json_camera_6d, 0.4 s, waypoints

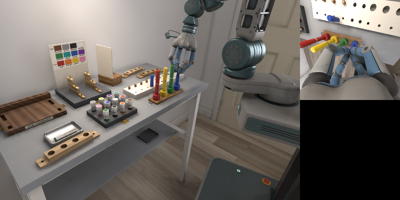R 132 -140 884, -21 93 30, 95 12 28, 12, tips 0 -17 158, 16 0 157, 0 14 157, -15 0 158. Base. Camera 408, 4 -88 -48
{"arm": {"position": [0.132, -0.140, 0.884], "rotation": [-0.225, -0.339, 0.913, 0.952, 0.122, 0.280], "gripper": 0.012, "thumb": [0.000, -0.017, 0.158], "index": [0.016, 0.000, 0.157], "middle": [0.000, 0.014, 0.157], "ring": [-0.015, 0.000, 0.158]}, "base": [0.000, 0.000, 0.000]}

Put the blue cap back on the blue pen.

{"arm": {"position": [0.132, -0.141, 0.883], "rotation": [-0.227, -0.339, 0.913, 0.952, 0.122, 0.282], "gripper": 0.018, "thumb": [0.000, -0.019, 0.158], "index": [0.017, 0.000, 0.157], "middle": [0.000, 0.017, 0.157], "ring": [-0.018, 0.000, 0.158]}, "base": [0.000, 0.000, 0.000]}
